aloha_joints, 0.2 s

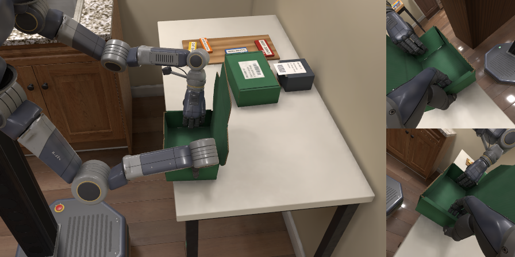R joints 25 48 -28 57 58 -97 -81, 553 -193 48, 0 0 -100, 7 100 0, 36, tips 15 27 124, 21 78 125, 4 78 125, -13 75 122, -28 67 110. L joints -2 56 -29 42 48 -94 -74, 553 44 31, -7 24 -97, 14 96 23, 4, tips 16 -37 123, 21 -57 124, 4 -56 124, -12 -55 121, -27 -57 109. Torso joints 656. Base. Camera 456 -930 973, 9 70 -71, 99 -12 0
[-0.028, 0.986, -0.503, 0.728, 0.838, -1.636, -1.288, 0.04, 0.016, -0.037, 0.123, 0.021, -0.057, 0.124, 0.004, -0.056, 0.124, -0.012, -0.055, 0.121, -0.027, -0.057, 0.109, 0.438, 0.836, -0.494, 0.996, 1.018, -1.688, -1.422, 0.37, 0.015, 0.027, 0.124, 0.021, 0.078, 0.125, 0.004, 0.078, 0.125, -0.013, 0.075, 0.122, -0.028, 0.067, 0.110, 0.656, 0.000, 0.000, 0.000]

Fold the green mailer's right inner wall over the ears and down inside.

[-0.028, 0.979, -0.507, 0.714, 0.833, -1.624, -1.299, 0.00, 0.019, -0.066, 0.110, 0.020, -0.043, 0.119, 0.004, -0.048, 0.121, -0.012, -0.051, 0.119, -0.027, -0.057, 0.109, 0.437, 0.838, -0.494, 0.992, 1.017, -1.686, -1.421, 0.34, 0.015, 0.029, 0.124, 0.022, 0.077, 0.125, 0.004, 0.077, 0.125, -0.013, 0.075, 0.122, -0.028, 0.066, 0.110, 0.656, 0.000, 0.000, 0.000]
